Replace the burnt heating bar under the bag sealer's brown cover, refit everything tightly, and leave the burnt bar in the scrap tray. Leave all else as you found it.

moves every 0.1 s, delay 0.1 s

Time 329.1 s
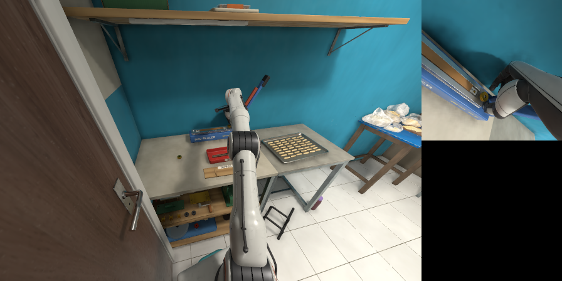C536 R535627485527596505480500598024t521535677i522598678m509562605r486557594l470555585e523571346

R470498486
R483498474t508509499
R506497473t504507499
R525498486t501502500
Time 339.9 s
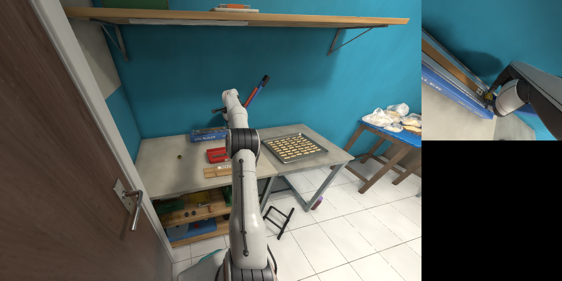C536 R532628481527596504484500599008t521544676i522585677m509562593r486558582l470558574e521566343

R500498501500514500500m500502498r500502498l500501499
R500498500500513499500
R500498500500512499500t507528491i504478492m500501499r500502499
R501498500500511499500
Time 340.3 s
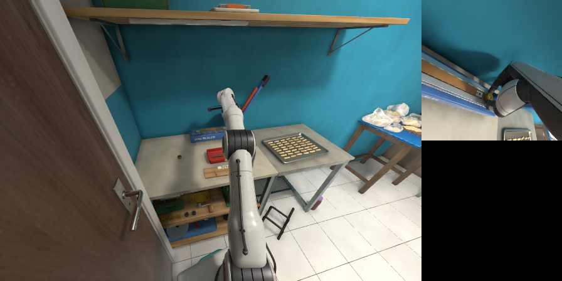C536 R531628481527596500501500600009t518544676i522584676m509563590r486559580l469559573e519569344

R501498500500510499500
R501498499500507499500t510529490i503479492r499501499
R500499498500496500500
hold
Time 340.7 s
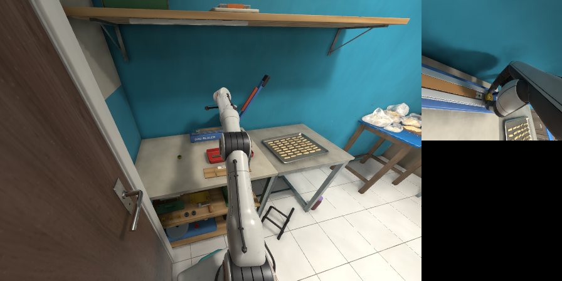C536 R532628481527596496516499599009t517543676i524583676m509564589r486560580l469559572e517573347

hold
R500499499
hold
Rt505515496i501489497
Rt500501500i500500501
Rt500499500i500501500
Rt500499500i500501500
Rt501499499i500502499
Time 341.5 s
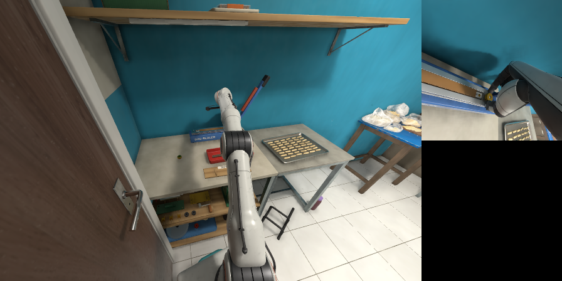C536 R532627481527596497512499599012t517541676i524586677m509564589r485561579l469560572e518571346

Rt501498500i500502500
Rt502493500i499509500m500499506r500500504l501497503
Rt503494501i499509501m500497510r500498505l500498504
Rt502496500i498507501m500498512r500497510l501497508
Rt502500500i499503501m499500509l500500505
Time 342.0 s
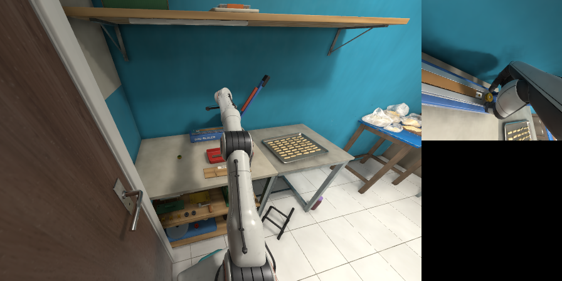C536 R532628481527596497512499599021t519536676i523593677m509562594r485560583l469557575e517571346

Ri499501500m499501506r500500505l501500503
Rr500500503l501500502
Ri499500500m500500503r500500503l501500502
Rr500500503l500500502
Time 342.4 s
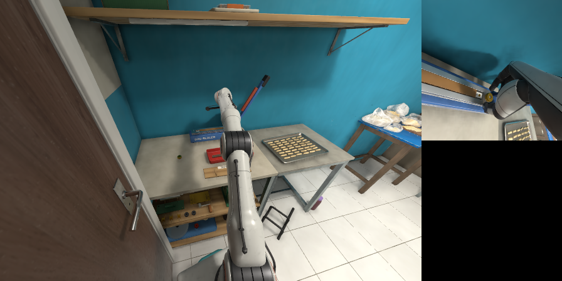C536 R532628481527596497512500599022t521536676i522597678m509562604r486558590l469557580e517571346

Rr500500502l500500502
Rr500499502
Rl501499502
R499499499
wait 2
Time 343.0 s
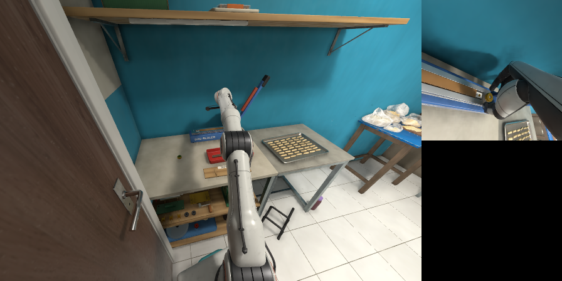C536 R531628481527596497512500599022t521536676i521598678m509561605r486557594l469556584e517571346

hold
R500488499t500498500i500502500
R498478497
R489474490500499501500
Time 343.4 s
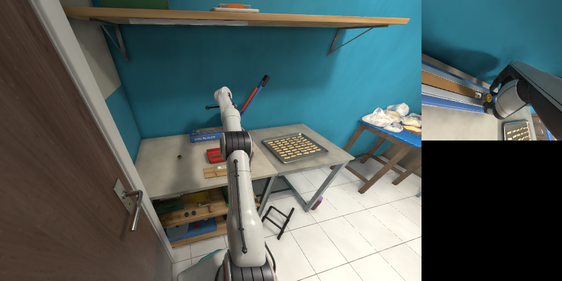C536 R531625481527596497512499599024t521535676i521599678m509562605r486557594l469556584e517571346

R478479482500497502500
R469491475500496503500
R463502471500495504500
R460509469499494504500
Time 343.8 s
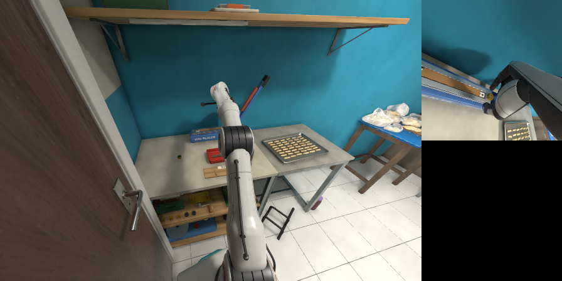C536 R520619473524597499507500600025t521534676i522600678m509562606r486557594l469556584e515562339

R461508469499494504500
R461508469499495504500
R461508469499495504500
R461509470499495504500
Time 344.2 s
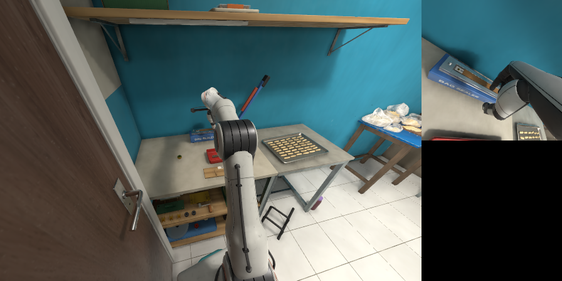C536 R503623460519598500499500600025t521534676i522600678m509562606r486557594l469556584e512550326

R460509469499495505500
R461508469499494505500
R462508470499494504500
R461509469498495504500
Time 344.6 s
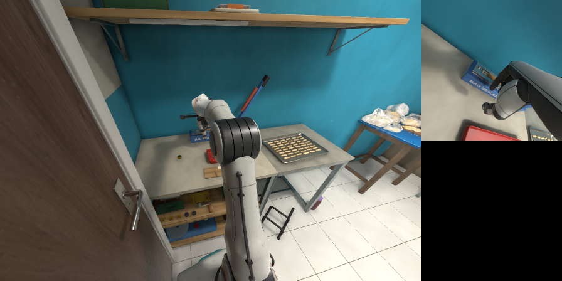C536 R485627447513599501490500599025t521534676i522600678m509562606r486557594l469556584e509544316

R460509469498495505500
R461508470499494505500
R462508470499494505500
R462508470499495504500
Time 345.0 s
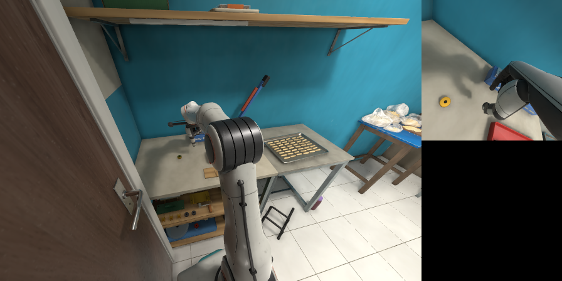C536 R467632434507600501482500598025t521534676i522600678m509562606r486557594l469556584e507540309

R462509470499495504500
R466507474499495504500
R473506479499496504500
R481504485499497503500
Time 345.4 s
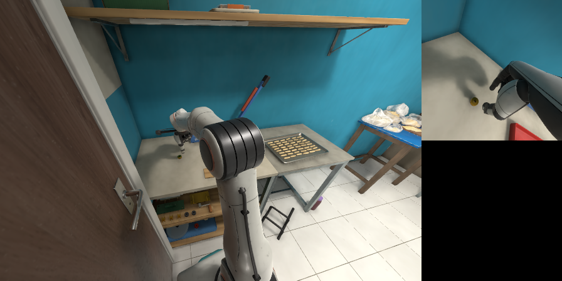C536 R451635423502600501474500597025t521534676i522600678m509562606r486557594l469556584e505538303

R488502490
R495500495
hold
R501499499
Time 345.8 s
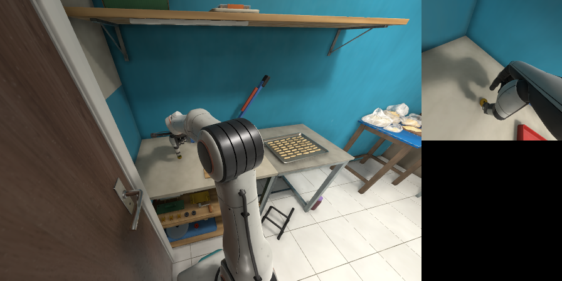C536 R446637419501600500473500596025t521534676i522600678m509562606r486557594l469556584e504538302

R501499499
hold
hold
R502499500
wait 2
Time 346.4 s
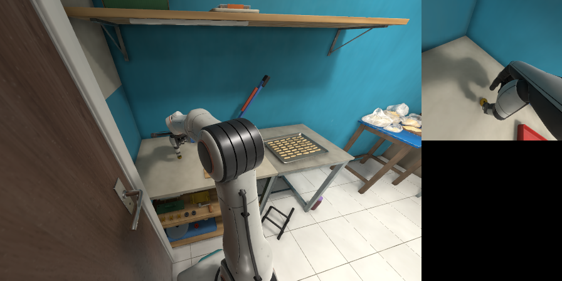C536 R446637419500600500473500596025t521534676i522600678m509562606r486557594l469556584e504538302

hold
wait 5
R502505498
R503512496
R503518496
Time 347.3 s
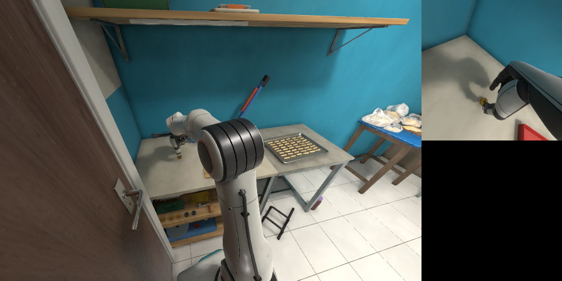C536 R446638419500600500473500596025t521534676i522600678m509562606r486557594l469556584e504538302

R503519497
R502516498
R501509499
R501504499
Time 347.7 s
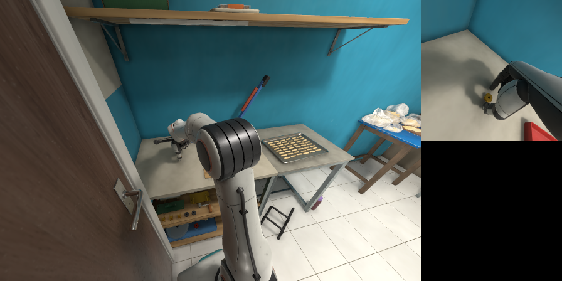C536 R447646418500600500473500596025t521534676i522600678m509562606r486557594l469556584e504539303

hold
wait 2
Rt501505500i500494500
hold
Rt500504500
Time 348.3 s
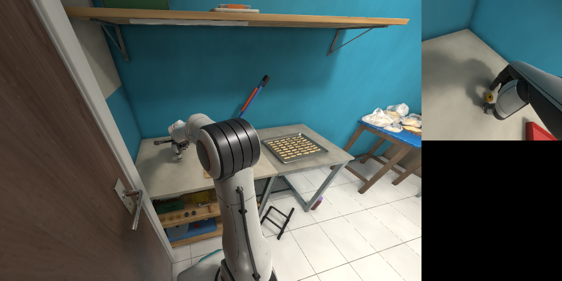C536 R447647418500600500473500596024t521535676i522599678m509562606r486557594l469556584e504539304

Rt500503500i500494499
Rt500503501i500494500
Rt500503500
Rt500504500i500496500
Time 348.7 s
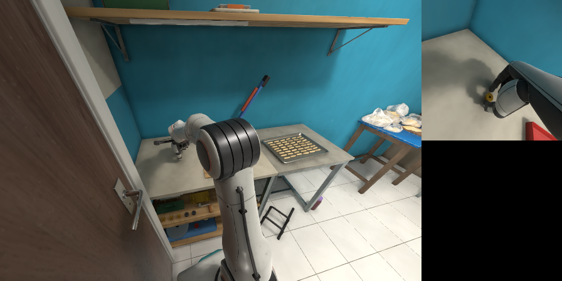C536 R447647418500600500473500596015t522540677i522591678m509562606r486557594l469556584e504539304

Rt499505500i500494500
hold
Rt500501500i500498500
Rt501508497i501492497m500500498r500501498l501500499
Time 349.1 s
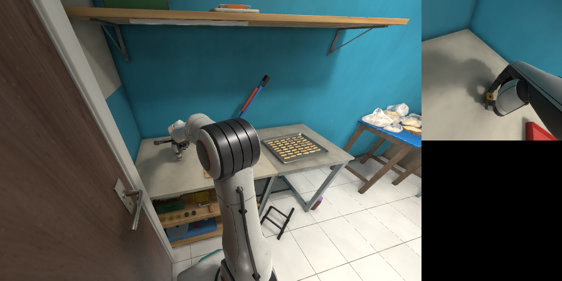C536 R447647418500600500473500596010t521543677i522587679m509562606r486557594l469556584e504539304

Rt502516495i502485495m500499495r500500496l501501496
Rt502521493i503481493r500500496
Rt502520494m500500495r500500496l501501496
Rt502520494i503481493m500500495r500500496l501501497
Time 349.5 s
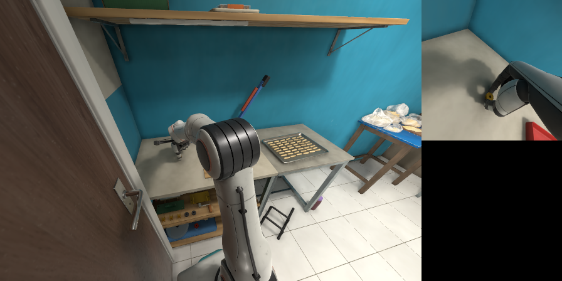C536 R447647418500600500473500596008t521544676i522585678m509561602r486557591l470556581e503539304

Rr500500496l501501497
Rm500500496r500501496l500501497
Rm500500496r500501496l500501497
hold
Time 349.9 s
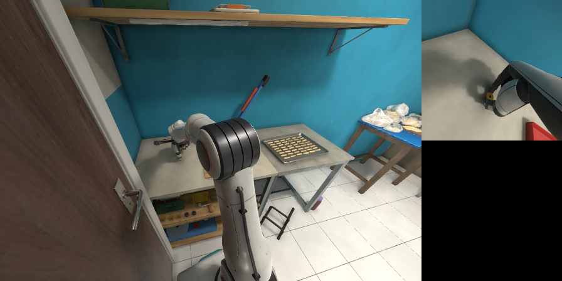C536 R447647418500600500473500596008t521544676i522585678m509562597r486557586l470558577e503539304

R500494499m500500496r500501496l500501497
R501487499m500500496l500501497
R503479505
R506474514m500501497r499502498
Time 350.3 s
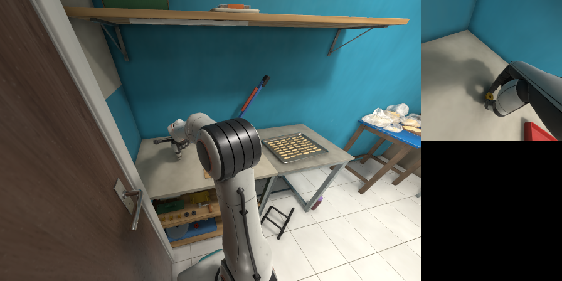C536 R447644418500600500472500596008t521544676i522585678m509562592r486558582l469559573e504538303

R510473525
R513477535500499501500
R516481541m500501499r500502499
R517482543
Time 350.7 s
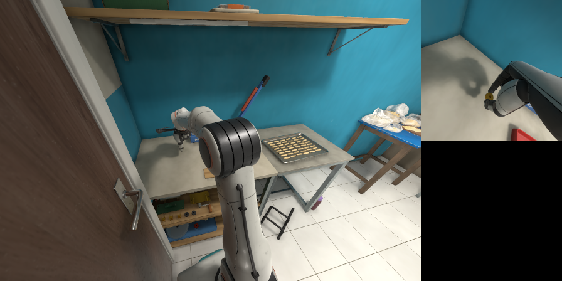C536 R450635426500600500472500596009t521544676i522585678m509563589r486560580l469559572e505540307

R517481543
R517481543
R517481543
R516481543501500500500
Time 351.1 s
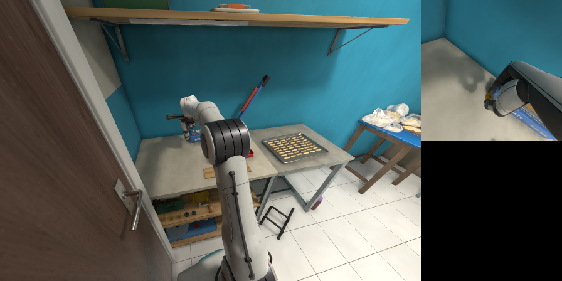C536 R458627447500600499472501596009t521544676i522585678m509564589r486561580l469559572e504547320

R515483540
R513487535
R509494524
R505503512
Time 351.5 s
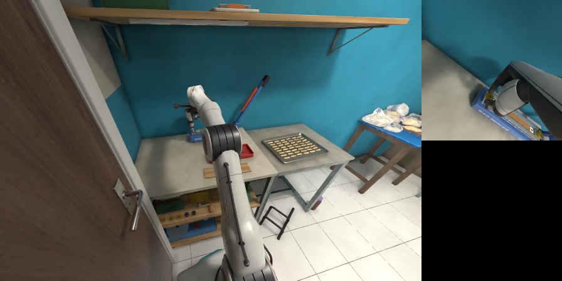C536 R465620464500600499471501596009t521544676i522585678m509564589r486561580l469559572e504559334

R502506504
hold
hold
hold
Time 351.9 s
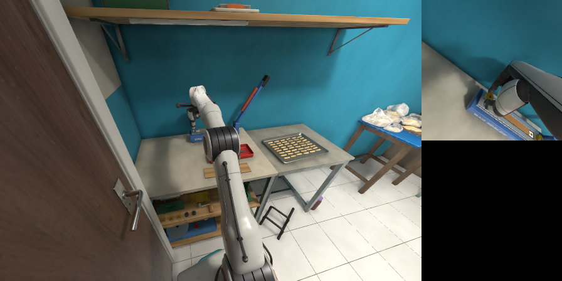C536 R466622468500600500471500596009t521544676i522585678m509564589r486561580l469559572e504562337

hold
hold
R499499499
hold
hold
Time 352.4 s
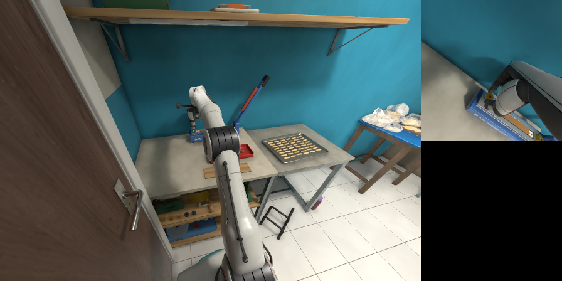C536 R466622468500600500472500596009t521544676i522585678m509564589r486561580l469559572e504561337

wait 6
R501500499
R502502499
R503503499
R502503499
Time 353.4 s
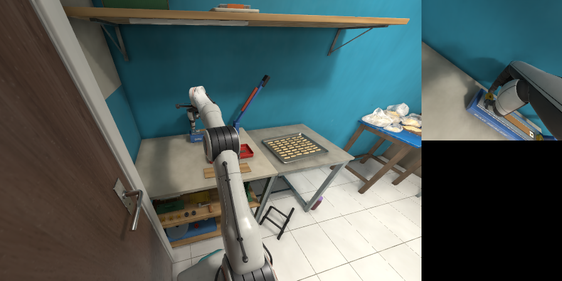C536 R466622468500600500472500596009t521544676i522585678m509564589r486561580l469559572e504561337

R501504499
R500504499t503520494i503481494
R500504499
R501504499
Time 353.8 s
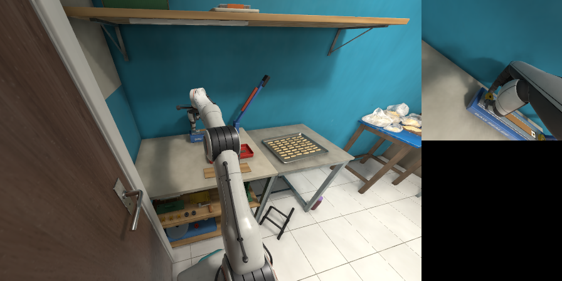C536 R466625468500600500472500596009t521544676i522585678m509564589r486561580l469559572e504561336

R501504499
R500504499
R500503499
R500499499
